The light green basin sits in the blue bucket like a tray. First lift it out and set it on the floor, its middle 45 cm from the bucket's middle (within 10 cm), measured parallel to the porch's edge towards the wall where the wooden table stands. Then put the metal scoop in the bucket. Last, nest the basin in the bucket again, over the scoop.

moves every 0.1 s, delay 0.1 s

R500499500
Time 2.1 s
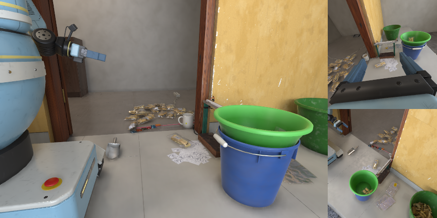C516 R434503459592526529530499405094e323398474

hold
R501499499500501500500
R503500497501502501500
R504501495502504501500
R506502492502506501500
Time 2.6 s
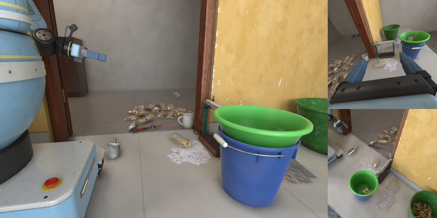C516 R435503458593527526527500404094e324397476

R507503490502507502500e509500507
R508504489503509503500e511499508
R509504487504511503500e514499510
R510505484505512503500e517499511
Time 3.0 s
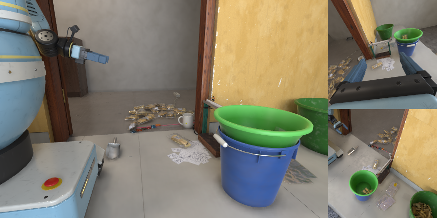C516 R439505453595529515514506401094e329397479

R510506482505514504500e520499513
R510508480506515504500e522498514
R510509479507517504500e525498514
R509510477507518504500e527498515
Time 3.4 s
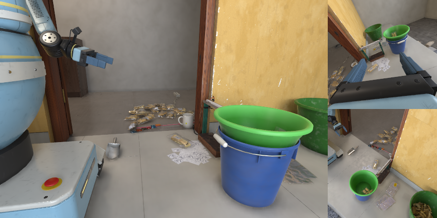C516 R443509445594533497492515401094e339397484

R507511476508520504500e530497515
R505513475509521505500e533497515
R504514475510522505500e535497515
R502515475511524504500e538497515
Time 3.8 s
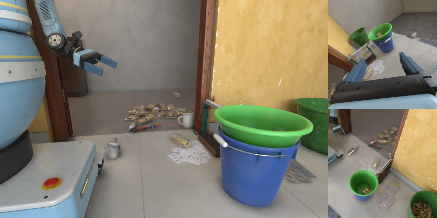C516 R445515434588541474462526411094e352396490

R500516476511525504500e540497514
R497517477512526504500e542497513
R495519479513527504500e545497512
R493520481514528503500e547497511
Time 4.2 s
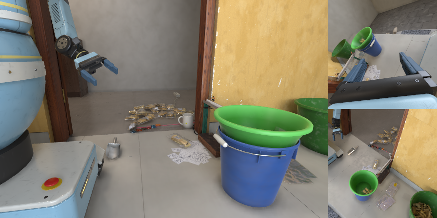C516 R443523424571551452431538438094e369395495

R492520484514528502500e549497510
R490520489515529502500e551496508
R489521493515530502500e552496506
R489521497516531501500e553496503
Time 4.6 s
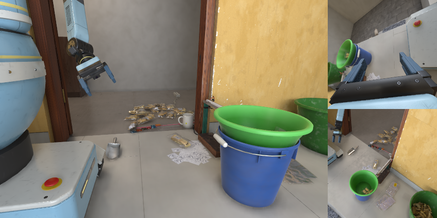C516 R439532419546565439413546482094e390394497

R491522502516532500500e554496501
R492521506517532499500e555496499
R494520511517532499500e556496496
R497519515517532498500
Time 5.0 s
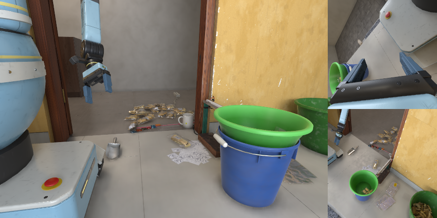C516 R436542422519579442418546535094e412392496

R502519519517533497500
R507517522517533496500
R512515524516533496500
R516513525516532495500
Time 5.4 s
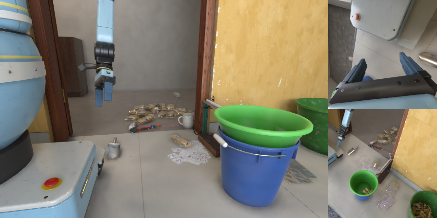C516 R439550431500591458449536578094e435391491

R523512525516532494500
R528510525516532493500
R534507523515532492500e550497476
R538505521514532492500e549497474
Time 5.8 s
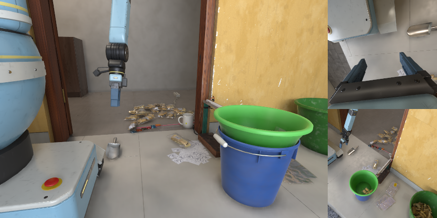C516 R451554441496598480496519598094e456389481

R543503519514531491500e546497473
R546501515514530491500e543497472
R549499510513529490500e541498471
R551497506512529490500e538498470
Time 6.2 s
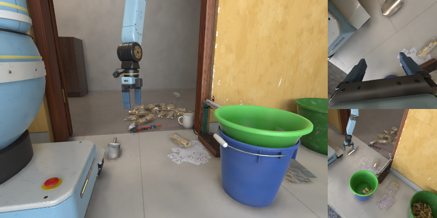C516 R471556447505600500541498591094e474388469

R552496501511528490500e535498470
R552494496510527490500e533498470
R551493492509526490500e531498470
R550492489509524490500e528498470
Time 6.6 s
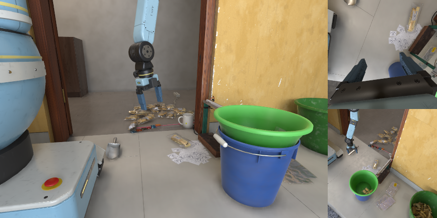C516 R493554445522597508572478565094e488387456

R549491486508523490500e526499470
R546490483507522490500e524498471
R543490480506521490500e521499472
R541490478505520491500
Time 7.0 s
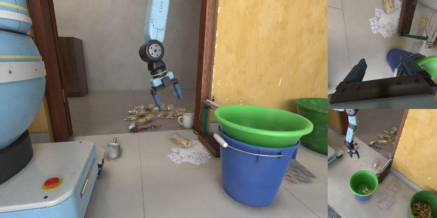C516 R513550437539592507585461536094e498386443

R537489477505518492500
R533489477505516492500
R530490477504515492500e514500478
R526491479503514493500e512500480
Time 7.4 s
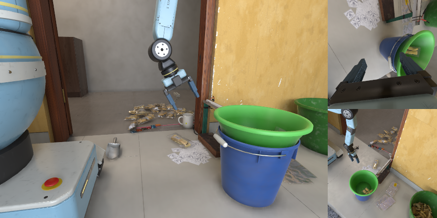C516 R527547427550586502586450511094e504385432

R523491480502513494500e510500482
R519492481502511494500
R516493483502509495500
R513494485501507496500
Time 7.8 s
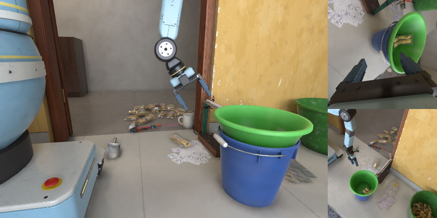C516 R535544418557582495582443495094e508385425

R510494489501506497500
R506496492501504498500
R504497495500502499500
R501498497500501499500
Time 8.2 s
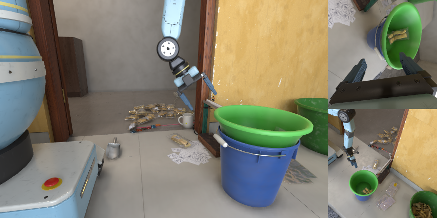C516 R539543415559580493580440490094e509384422

R500498499
hold
hold
hold
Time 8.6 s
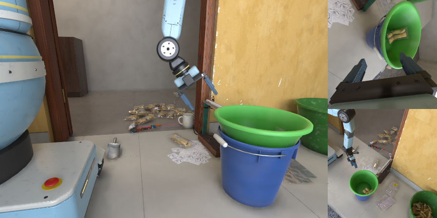C516 R539542414560580492579440489094e509384422

hold
hold
R499497500
hold
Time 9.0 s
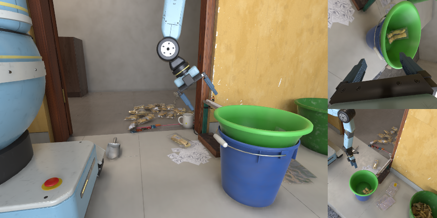C516 R539542414560580492579440489094e509384422

hold
hold
R505504499500500500466
R511510499
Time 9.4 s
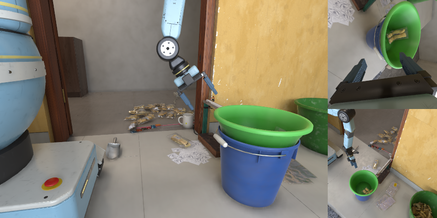C516 R539543414560580492579440489091e509385422

R519518497
R524523497
R525526496499500500500
R523526497
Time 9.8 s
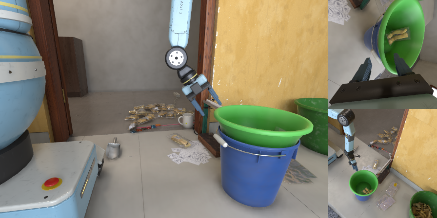C516 R549553413560580492579440490060e510395419

R520523498500500500500
R516520498
R512515498
R510511499
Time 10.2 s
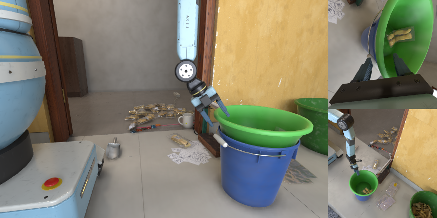C516 R556562412559580492579440490060e510404417

R506505500
hold
hold
R499498500500500500460
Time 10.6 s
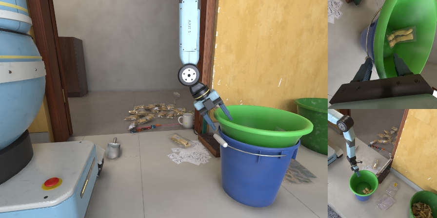C516 R558564411559580492579440490060e510406416

R499499500500500500460
R499499500500500500460
R500498500500500500460
R500498500500500500460
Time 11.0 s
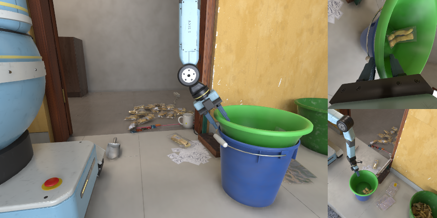C516 R557564412559580492579440490033e510406416

hold
hold
hold
hold
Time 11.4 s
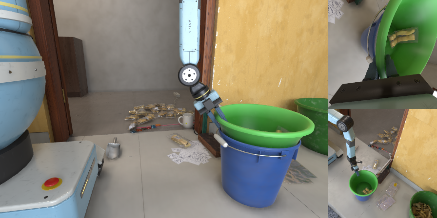C516 R557564412559581492580441490022e510406416

hold
hold
hold
R500488499
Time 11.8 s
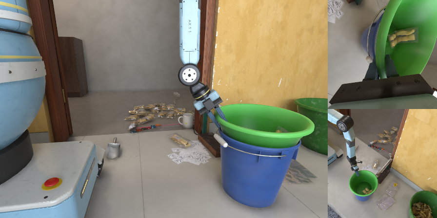C516 R557564412559581492580441490022e510406416

R500476499
R501462500e502466504
R499452500500500498500e502457505
R496445501500501498500e500450506
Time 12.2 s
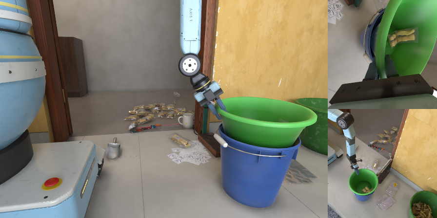C516 R557551411559581492580441490022e511392417

R490444501500503498500e497448507
R477449501500507498500e492453513
R465458501500510499500e488461518
R454471501500513499500
